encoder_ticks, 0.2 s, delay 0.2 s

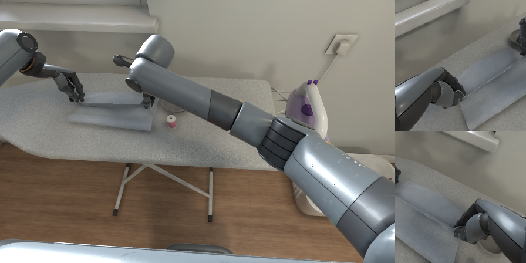R joints 60 1 -56 69 40 -79 75, 569 197 924, -35 27 -90, 94 2 -35, 0, tips 16 39 124, 24 50 125, 6 47 124, -14 43 56. L joints 29 68 -25 81 86 -74 6, 570 436 925, -38 -24 -89, -92 14 35, 0, tips 14 -51 121, 24 -58 125, 6 -67 122, -13 -56 120. Torso joints 689. Camera 123 4 1432, 56 3 -83, 6 -100 0
2729,2059,1416,2836,2503,1153,2898,0,16,39,124,24,50,125,6,47,124,-14,43,56,2374,2823,1768,2964,3031,1205,2119,0,14,-51,121,24,-58,125,6,-67,122,-13,-56,120,689

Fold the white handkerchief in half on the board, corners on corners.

2733,2048,1410,2786,2504,1188,2877,0,21,70,109,23,33,117,6,36,116,-14,43,57,2400,2791,1748,2921,3010,1213,2102,0,21,-74,110,22,-39,117,6,-64,122,-13,-55,120,689
